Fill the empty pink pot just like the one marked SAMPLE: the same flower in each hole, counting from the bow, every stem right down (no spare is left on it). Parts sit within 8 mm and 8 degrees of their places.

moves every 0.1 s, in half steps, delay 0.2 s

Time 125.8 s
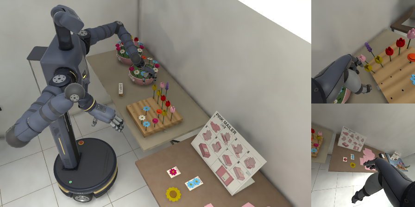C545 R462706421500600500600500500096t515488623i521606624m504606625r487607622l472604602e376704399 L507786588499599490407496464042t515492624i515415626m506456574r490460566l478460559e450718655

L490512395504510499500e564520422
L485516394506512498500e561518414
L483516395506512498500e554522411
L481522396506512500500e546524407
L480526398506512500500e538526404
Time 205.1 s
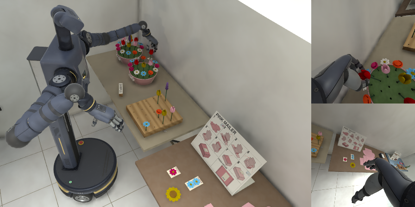C545 R462706421500600500600500500096t515488623i521606624m504606625r487607622l472604602e377705399 L510777680488599491401488500016t515476624i515434625m507455563r490458556l478458551e418744663

L497512499
L499510498
L500508500t502488497r500499500
hold
hold
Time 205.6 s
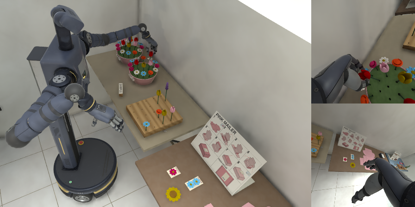C545 R462706421500600500600500500096t515488623i521606624m504606625r487607622l472604602e376705399 L509781680489599491401489500016t515476624i515434625m507455563r490457556l478458551e418746662

hold
L497514499
L495530498
L495534498
L497528497
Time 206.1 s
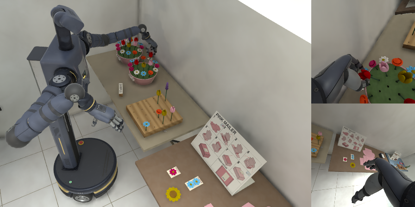C545 R462706420500600500600500500096t515488623i521606624m504606625r487607622l472604602e376705399 L509784680489599491401489500016t516475624i515434625m507455563r490457556l478458551e417747662

L497522499
L497518499
L497510499
hold
L500500500
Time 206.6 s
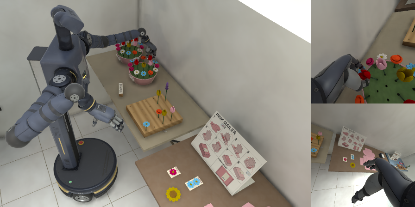C545 R462706421500600500600500500096t515488623i521606624m504606625r487607622l472604602e376705399 L508790679488599491401488500016t516475624i515434625m507455563r490457556l478458551e416749661

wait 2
Lt500494499i500505499
Lt500501500i500501500
Lt500502500i500499500
Lt500503500i500497500
Lt500503500i500496500
Lt500507500i500491500m500501503r500501502l500501501
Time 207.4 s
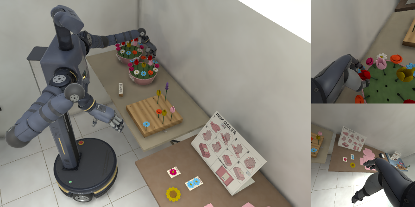C545 R462706421500600500600500500096t515488623i521606624m504606625r487607622l472604602e376705399 L508790679489599491401489500019t516478624i515432625m507455563r490457556l478458551e416749661

Lt500508500i500490500m500501506r500500504l501502505
Li500492500r500501504l500501503
Lm499500506l501502503
Lm499500505r500503504l501502503
Lm500500505r500502504
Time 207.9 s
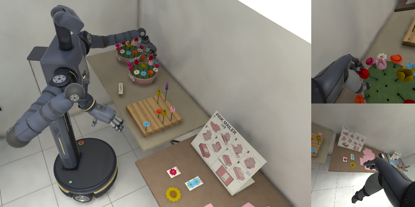C545 R462706421500600500600500500096t515488623i521606624m504606625r487607622l472604602e376705399 L508790679489599491401489500033t515486624i515421625m507456568r490458560l478460555e416749661

Lr500501504l500500502
L500498500l500500501
L500496500r500500502l500500501
L503486501l500500501
L503474501
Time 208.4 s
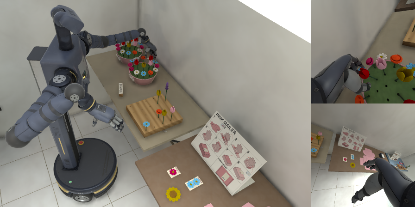C545 R462706421500600500600500500096t515488623i521606624m504606625r487607622l472604602e376705399 L508790679489599491401489500034t515487624i515420625m506456574r490460565l479462558e416749661

L505460496l500499501
L508444486
L514442463
L516456430502498499500
L516470408503498497500
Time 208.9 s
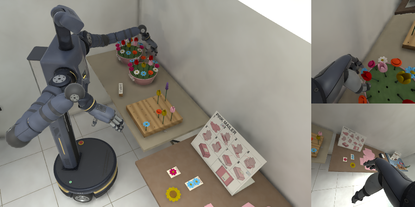C545 R462706421500600500600500500096t515488623i521606624m504606625r487607622l472604602e377705399 L510779677489599491401489500034t515487624i515420625m506456574r490460566l479461560e418746662

L517478399503498497500
L517484399503498497500
L517486399502498495500
L515488400501498497500
L515488400501496497500
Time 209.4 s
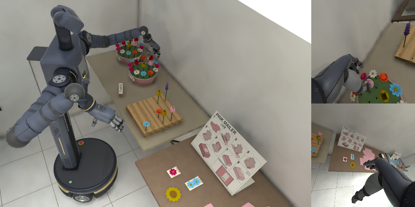C545 R462706420500600500600500500096t515488623i521606624m504606625r487607622l472604602e377705399 L515772651492600494400492498034t515487624i515420625m506456574r490460566l479461560e421750659

L515490400503496497500
L514494398503498497500
L516494397502498495500
L517496399
L515498400501498497500
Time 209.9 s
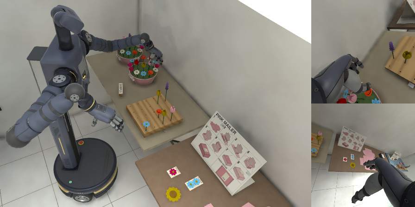C545 R462706421500600500600500500096t515488623i521606624m504606625r487607622l472604602e377705399 L519770623495600497400495495034t515487624i515420625m506456574r490460566l479461560e432756649

L514502398503498497500
L514504398503498497500
L515508400503498497500
L514528413503498497500
L510554438501498497500
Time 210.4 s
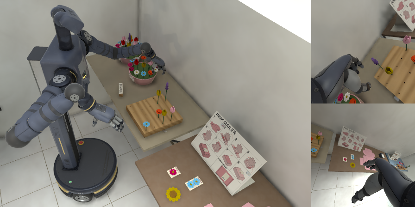C545 R462706421500600500600500500096t515488623i521606624m504606625r487607622l472604602e377705399 L524770595499600499400499492034t515487624i515420625m506456574r490460566l479461560e445760634

L504572466
L499576487
L497568499
L499552503
L500530500
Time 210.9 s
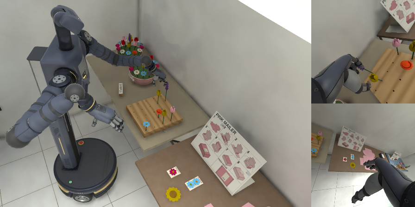C545 R462706421500600500600500500096t515488623i521606624m504606625r487607622l472604602e377705399 L526786583500600500400500491034t515487624i515420625m506456574r490460566l479461560e441767627

hold
L500502500
hold
hold
hold
hold
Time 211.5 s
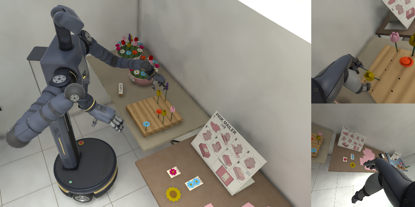C545 R462706421500600500600500500096t515488623i521606624m504606625r487607622l472604602e376705399 L526792583500600500400500491034t515487624i515420625m506456574r490460566l479461560e440768627

L499516498t500495500i500505500
L501532497
L499536498t500495500i500505500
L500528500t500496500i500505500
L500514500t500496500i500505500
Li500505500
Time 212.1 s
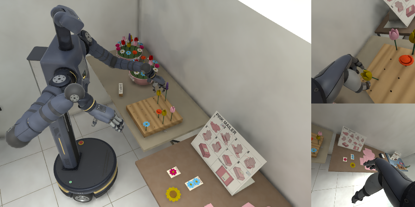C545 R462706420500600500600500500096t515488623i521606624m504606625r487607622l472604602e376705399 L526798583500600500400500491026t516482624i515425626m506456574r490460566l479461560e438770626

Lt500496500i500505500
Li500506500
Lt499496500i500506500
Lt500499500i500501500
Lt500496499i500505498r500500499
